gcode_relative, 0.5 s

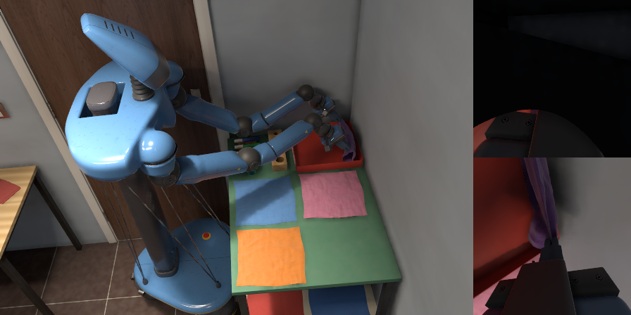R 797 105 876, 67 1 -75, 75 0 67, 2. L 797 305 877, 67 0 -75, 75 0 67, 3. Base. Camera 418 -1282 2217, -5 72 -69, 99 -3 -11

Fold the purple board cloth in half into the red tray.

T1 G91 G1 X-20.2 Y0.0 Z-16.5 A-0.1 B4.0 C0.2 S1.4
T2 G91 G1 X-20.0 Y-0.5 Z-16.9 A0.2 B3.9 C-0.2 S4.0
